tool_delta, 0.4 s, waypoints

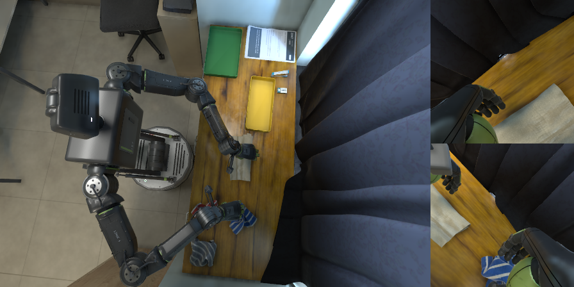R 67 1025 -83, 0 100 0, 99 0 14, 44, tips 15 18 124, 21 76 125, 4 76 125, -13 77 121, -28 79 110. L 154 1103 148, 1 100 1, -100 1 8, 59, tips 15 -9 124, 21 -84 125, 4 -84 125, -13 -84 122, -28 -87 110. Base. Camera 1922, 0 98 20, 100 0 0

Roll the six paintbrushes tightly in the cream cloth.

R500500500500500500501t500501500i500500500m500500500r500500500l500500500 L499490516500501498501t500501500i500498500m500498500r500498500l500498500 B500500500
